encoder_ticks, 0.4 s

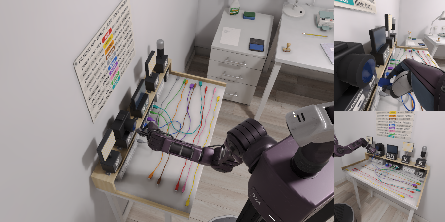R joints -10 13 49 101 -27 -76 116, 212 -593 942, 39 -51 -76, -82 -57 -4, 5, tips 12 27 104, 13 54 105, 6 36 57, -8 33 51, -16 31 48. Torso joints 824. Base. Camera 510 112 2048, -32 -53 -78, -85 52 0
1931,2194,2602,3200,1743,1180,3368,5,12,27,104,13,54,105,6,36,57,-8,33,51,-16,31,48,824,0,0,2048

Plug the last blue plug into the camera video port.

1948,2194,2619,3185,1753,1203,3348,0,14,45,97,16,34,98,6,36,57,-9,34,51,-16,31,47,824,0,0,2048
